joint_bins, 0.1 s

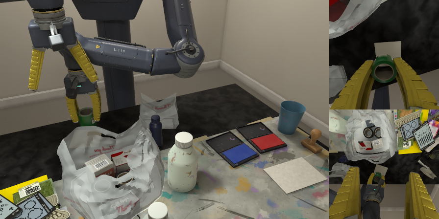R joints 84 13 -80 83 125 -121 92, 629 0 292, 0 0 -100, 33 -95 0, 110. L joints 53 13 -76 106 97 -129 137, 477 -19 84, 8 2 -100, 13 -99 -1, 47. Camera 1212 260 592, -84 -2 -54, -2 100 0

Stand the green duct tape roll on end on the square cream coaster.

128 128 128 128 128 128 128 255 127 125 128 124 125 130 125 86
